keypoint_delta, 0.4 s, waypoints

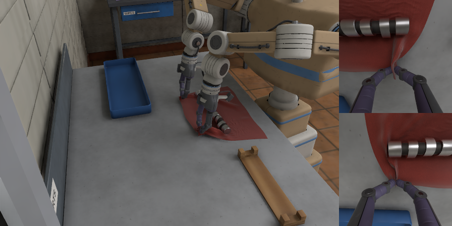R 31 652 1092, -17 99 -4, 23 0 -97, 0, tips 0 -8 146, 0 8 147. L 87 648 853, -16 99 -5, 30 0 -95, 0, tips 0 4 147, 0 -11 147. Base. Camera 679, -2 56 83, 100 4 0

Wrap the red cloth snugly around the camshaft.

R524455504t500517492i500475487 L537446504497501502499500502t500480489i500529485
